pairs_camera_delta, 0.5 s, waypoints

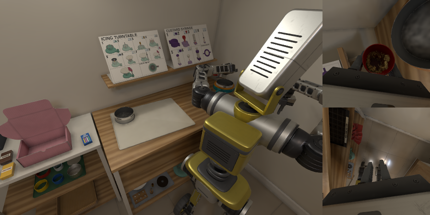R 733 26 961, 2 81 58, 88 26 -40, 20. L 499 -301 1313, -7 -8 99, -21 98 6, 56. Base. Camera 725, -2 -81 -58

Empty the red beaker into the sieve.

R: position x=+0 y=+0 z=+0 rotation rx=-0.2 ry=+0.0 rz=+0.2 | L: position x=+6 y=-12 z=-15 rotation rx=+15.1 ry=-10.2 rz=+14.1 grip=-2 | base forward=+0 left=+0 turn_left=+0.0
